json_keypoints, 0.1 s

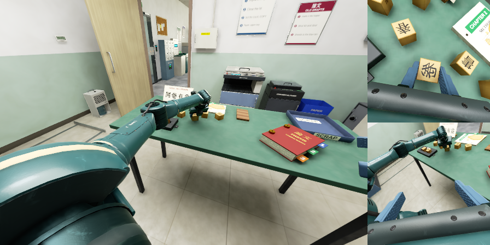R 399 -82 292, 14 87 -46, 97 -21 -12, 110. L 694 465 48, 35 47 -81, 81 -59 1, 42. Base. Camera 98 58 442, 65 55 -53, 65 -76 0
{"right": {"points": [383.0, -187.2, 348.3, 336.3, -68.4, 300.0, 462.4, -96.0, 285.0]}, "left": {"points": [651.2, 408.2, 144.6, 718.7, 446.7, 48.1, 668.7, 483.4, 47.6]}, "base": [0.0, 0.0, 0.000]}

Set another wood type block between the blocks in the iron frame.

{"right": {"points": [382.8, -187.3, 348.4, 336.1, -68.5, 300.1, 462.2, -96.1, 285.1]}, "left": {"points": [639.5, 409.7, 181.6, 705.5, 447.2, 85.0, 665.4, 480.5, 84.6]}}
